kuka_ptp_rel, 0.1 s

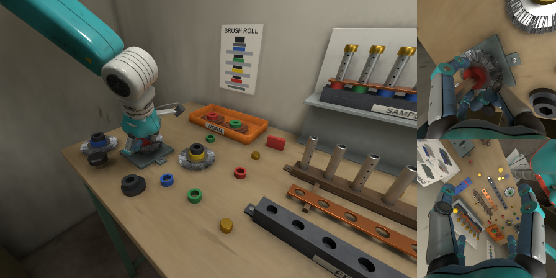R joints 130 73 -83 93 132 -114 -36, 354 -270 559, 0 0 -100, 0 100 0, 126, tips 0 -73 123, 72 0 123, 0 72 123, -72 0 123. L joints 79 64 -112 112 -128 64 -4, 439 380 52, 28 34 -90, 12 -94 -31, 9, tips 0 -23 85, 45 0 124, 0 -45 123, -19 0 91. Torso joints 545. Base. Head 28 31. Camera 156 42 311, 75 40 -52, 47 -88 0

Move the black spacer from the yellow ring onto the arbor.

L: PTP_REL {A1 2.16, A2 1.93, A3 0.70, A4 2.05, A5 2.11, A6 1.37, A7 -1.43}
L: GRIP(8.5)
